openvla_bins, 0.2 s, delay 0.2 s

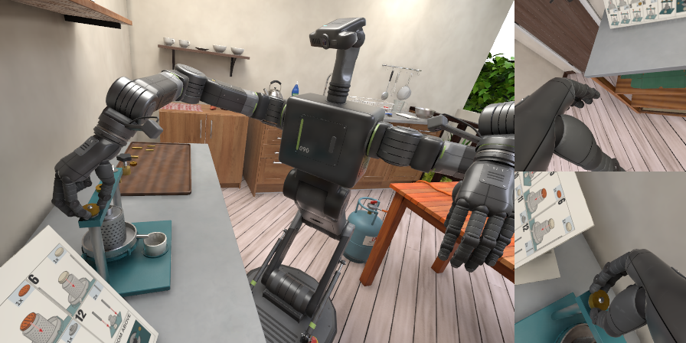R -319 71 478, -12 90 42, -63 26 -73, 18, tips 9 30 123, 24 59 125, 8 67 126, -10 41 58, -22 41 53. L 333 114 429, -12 90 42, 60 -27 75, 96, tips 15 12 123, 21 -106 124, 4 -106 125, -13 -107 122, -28 -104 102. Base. Camera 535, 13 -90 -42

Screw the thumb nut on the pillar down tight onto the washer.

128 128 128 125 146 137 9 129 128 128 128 128 128 128 128 128 128 128 128 128 128 128 128 128 128 128 128 128 255 128 128 128 128 128 128 128 128 128 128 128 128 128 128 128 128 128 128
